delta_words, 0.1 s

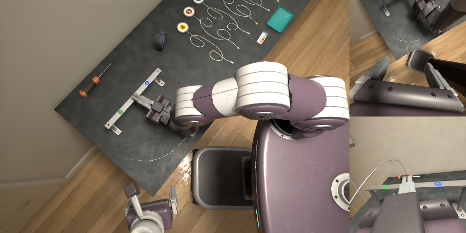R -133 778 256, -87 -1 49, 49 1 87, 1. L -46 635 -73, 3 94 35, 98 -10 19, 94. Camera 1719, 1 97 23, 100 -1 0

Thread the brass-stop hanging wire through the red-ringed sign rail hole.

R right 0 tipaway 0 open 6 L right 0
